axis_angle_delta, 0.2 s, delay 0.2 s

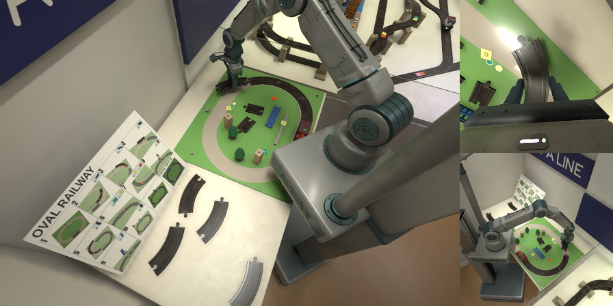R 638 129 858, 0 0 -100, 100 -6 0, 51. Base. Camera -109 516 1617, 45 -23 -86, -43 -90 2

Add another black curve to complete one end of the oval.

position: -0.3 -2.6 -2.2; rotation: 0.00 0.00 1.00 20.7; gripper: 4.2
base: 0.0 0.0 0.0
